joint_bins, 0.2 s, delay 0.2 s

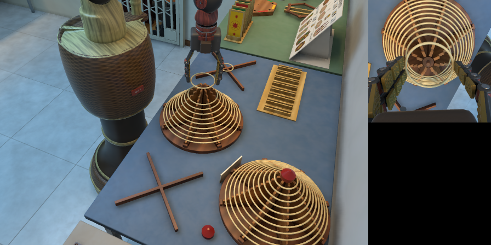R joints -15 2 35 109 0 34 59, 458 117 220, 0 0 -100, -69 -72 0, 88. Torso joints 290. Base. Camera 987 -455 825, -50 46 -73, 67 74 0

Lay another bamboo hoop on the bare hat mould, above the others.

127 128 129 128 128 127 129 151 128 128 128 128
